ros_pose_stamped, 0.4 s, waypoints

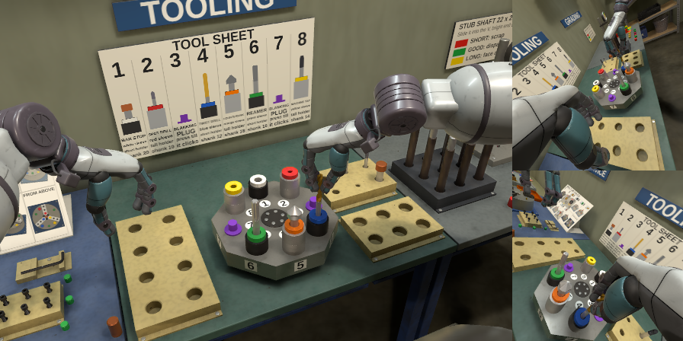R 712 -76 202, 4 5 -100, 87 49 6, 0, tips 22 50 153, 33 69 155, 9 69 154. L 727 332 247, 1 1 -100, -53 85 0, 56, tips 21 -20 153, 34 -96 155, 9 -96 155. Base. Camera 64 318 766, 77 -29 -57, -37 -93 -4
right_pose: {position: {x: 0.7122, y: -0.0756, z: 0.2024}, orientation: {x: 0.503, y: 0.864, z: 0.032, w: 0.006}}
right_gripper: {position: 0.0000}
right_thumb: {thumb_x: 0.0218, thumb_y: 0.0497, thumb_z: 0.1533}
right_index: {index_x: 0.0335, index_y: 0.0688, index_z: 0.1547}
right_middle: {middle_x: 0.0091, middle_y: 0.0695, middle_z: 0.1544}
left_pose: {position: {x: 0.7273, y: 0.3322, z: 0.2475}, orientation: {x: -0.273, y: 0.962, z: 0.002, w: 0.003}}
left_gripper: {position: 0.0560}
left_thumb: {thumb_x: 0.0210, thumb_y: -0.0200, thumb_z: 0.1533}
left_index: {index_x: 0.0340, index_y: -0.0965, index_z: 0.1546}
left_middle: {middle_x: 0.0085, middle_y: -0.0964, middle_z: 0.1549}
base: {forward: 0.0000, left: 0.0000, turn_left: 0.000}

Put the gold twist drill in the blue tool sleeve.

right_pose: {position: {x: 0.7120, y: -0.0772, z: 0.1837}, orientation: {x: 0.503, y: 0.863, z: 0.037, w: 0.004}}
right_thumb: {thumb_x: 0.0217, thumb_y: 0.0564, thumb_z: 0.1510}
right_index: {index_x: 0.0324, index_y: 0.0654, index_z: 0.1529}
right_middle: {middle_x: 0.0090, middle_y: 0.0661, middle_z: 0.1527}
left_pose: {position: {x: 0.7274, y: 0.3323, z: 0.2475}, orientation: {x: -0.273, y: 0.962, z: 0.002, w: 0.003}}
left_gripper: {position: 0.0569}
left_thumb: {thumb_x: 0.0209, thumb_y: -0.0203, thumb_z: 0.1533}
left_index: {index_x: 0.0340, index_y: -0.0963, index_z: 0.1546}
left_middle: {middle_x: 0.0085, middle_y: -0.0971, middle_z: 0.1549}
base: {forward: 0.0001, left: 0.0000, turn_left: 0.000}
